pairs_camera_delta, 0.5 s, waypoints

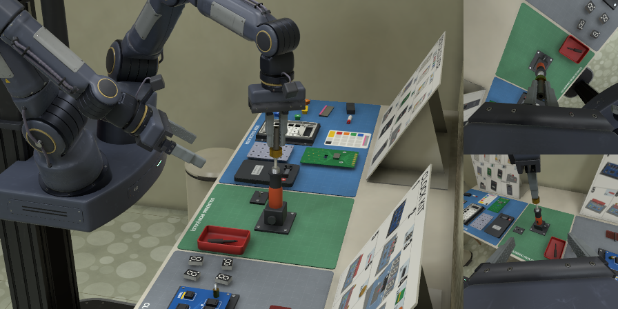R -78 -11 1582, 81 44 39, 20 42 -89, 110. L 93 -31 1624, 1 90 44, -99 8 -14, 14. Base. Camera 1675, -2 -90 -43

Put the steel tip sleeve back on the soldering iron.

L: position x=+0 y=+6 z=+3 grip=-14 | base forward=+0 left=+0 turn_left=+0.0
